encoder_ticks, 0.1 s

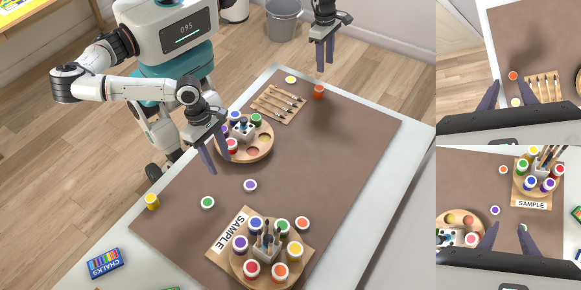R joints 120 42 -115 100 -83 69 -135, 548 -197 914, 33 5 -94, 17 -98 1, 52. L joints 114 68 -101 106 -86 92 -133, 464 362 914, 17 3 -98, 17 -99 0, 50. Torso joints 245. Base. Camera 1054 -548 1790, -51 35 -79, 63 77 -6
3418,2526,744,3187,1106,2836,515,52,3342,2822,902,3258,1069,3092,539,50,245,0,0,2048

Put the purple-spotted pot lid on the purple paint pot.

3418,2529,744,3189,1105,2834,515,52,3342,2819,902,3256,1069,3093,540,50,245,0,0,2090
